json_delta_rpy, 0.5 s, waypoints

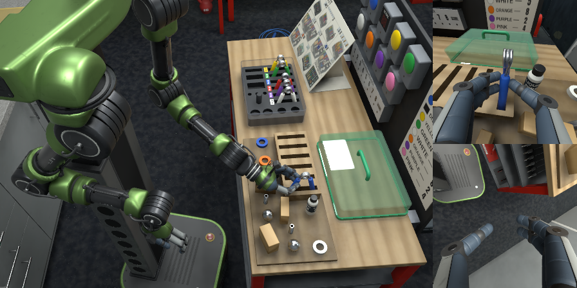R 170 -225 957, 35 -2 -94, 94 -4 35, 40, tips 0 -29 145, 12 28 146, -12 28 146. L 513 79 957, 84 32 -44, 33 -94 -6, 11, tips 0 13 144, 12 -14 147, -12 -14 146. Base. Camera 468 -673 2077, -18 60 -78, 98 21 -6

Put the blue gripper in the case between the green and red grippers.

{"right": {"position": {"x": -0.1, "y": -0.1, "z": 0.0}, "grip": 0.32, "thumb": {"thumb_x": 0.0, "thumb_y": 0.2, "thumb_z": -0.5}, "index": {"index_x": 0.0, "index_y": 0.4, "index_z": 0.1}, "middle": {"middle_x": 0.0, "middle_y": 0.4, "middle_z": 0.1}}, "left": {"position": {"x": -11.2, "y": 52.1, "z": 99.4}, "rotation": {"roll": 2.0, "pitch": 11.1, "yaw": 0.4}, "grip": 0.00, "thumb": {"thumb_x": 0.0, "thumb_y": -18.8, "thumb_z": -9.1}, "index": {"index_x": 0.0, "index_y": 17.9, "index_z": -7.9}, "middle": {"middle_x": 0.0, "middle_y": 15.2, "middle_z": -6.4}}, "base": {"forward": 0.1, "left": 0.0, "turn_left": 0.0}}
